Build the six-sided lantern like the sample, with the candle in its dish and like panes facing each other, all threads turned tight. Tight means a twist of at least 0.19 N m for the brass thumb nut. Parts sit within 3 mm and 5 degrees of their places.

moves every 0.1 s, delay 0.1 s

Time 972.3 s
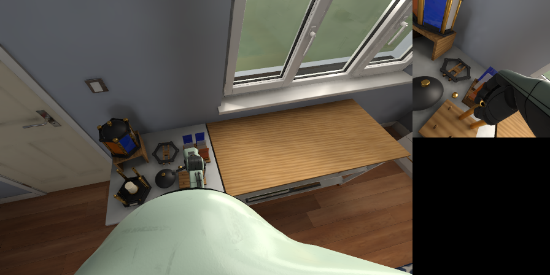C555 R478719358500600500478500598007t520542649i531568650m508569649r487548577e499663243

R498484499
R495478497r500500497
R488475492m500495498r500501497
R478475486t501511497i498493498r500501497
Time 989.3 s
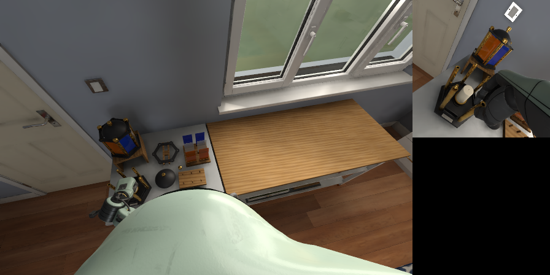C555 R404716316500600504479496598006t519542648i531565650m507569650r486552568e493662247

R500505500i498495498m500492496
R500505500
R501505500
R500505500
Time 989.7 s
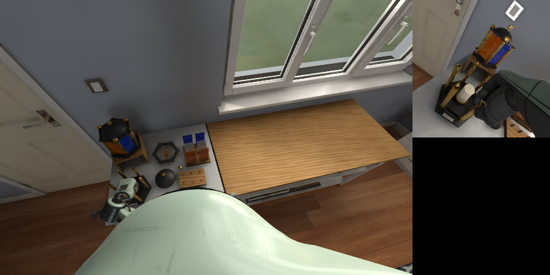C555 R404718316500600504479496598006t519542648i531565650m508569650r486552568e493662247

R500504500
R500502500
hold
hold
Rt500508498i499496499m500495498
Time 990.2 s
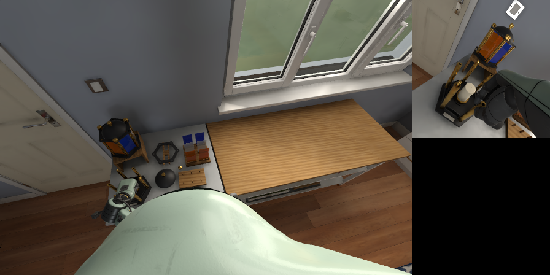C555 R404720316499600504479496598006t519542648i530565650m508569650r486552568e493662247

Rt500502500i500499500m500499500
R500501500t500499500i500501500m500501500
hold
Rt500499500i500501500m500501500
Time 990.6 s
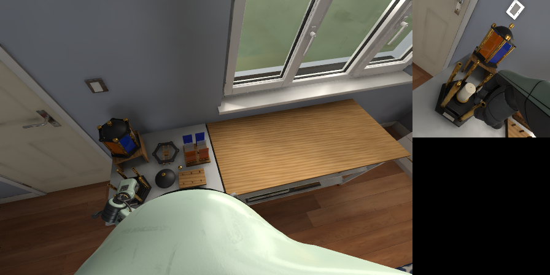C555 R404720316499600504479496598009t519540649i531566650m508570650r486552568e493662247

Ri500501500m500501500
Rt500497500i500504500m500504500
Rt501492500i501513500m500508500r500498504
Rt501490500i500514500m500510500r500499506
